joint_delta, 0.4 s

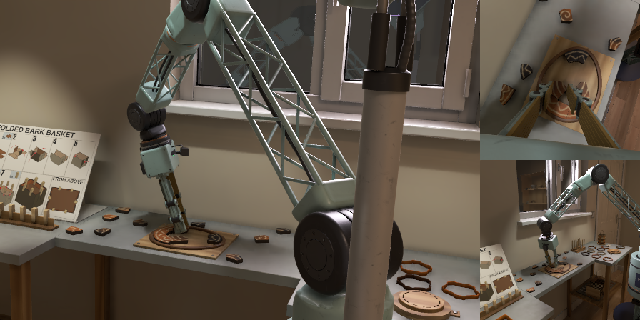R joints 39 44 93 -18 56 138, 581 -553 47, -30 -8 -95, -26 97 0, 39. Torso joints 17. Base. Camera -63 946 586, 29 -93 -21, -95 -31 5

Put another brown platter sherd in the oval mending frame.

R500504502499491502496 B500500500
